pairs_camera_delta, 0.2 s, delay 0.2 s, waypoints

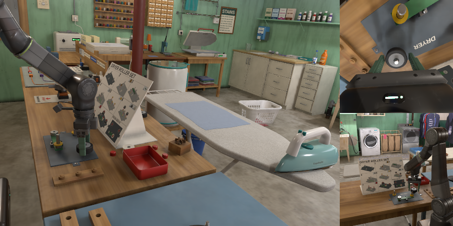R -307 123 955, -8 94 34, -11 -35 93, 69. Base. Camera 501, 9 -94 -34

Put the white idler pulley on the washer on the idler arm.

position x=+2 y=-22 z=-7 rotation rx=-0.2 ry=+0.5 rz=+0.3 | base forward=+0 left=+0 turn_left=+0.0
